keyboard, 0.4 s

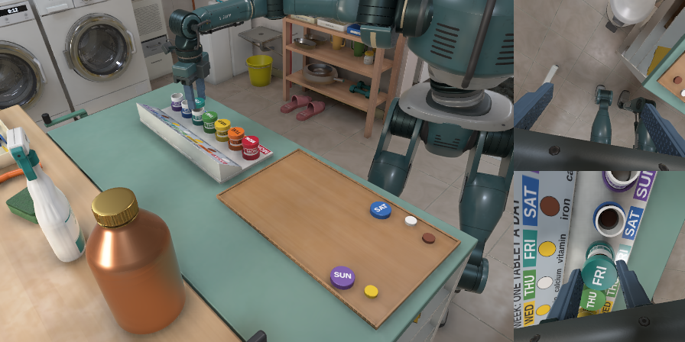R -191 513 980, -1 100 1, 41 0 91, 42. L 516 361 411, 0 100 0, -89 0 45, 110. Base. Camera 596, -3 62 79, 100 5 0

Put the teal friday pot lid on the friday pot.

R> a1 f2 w2 q1 x2
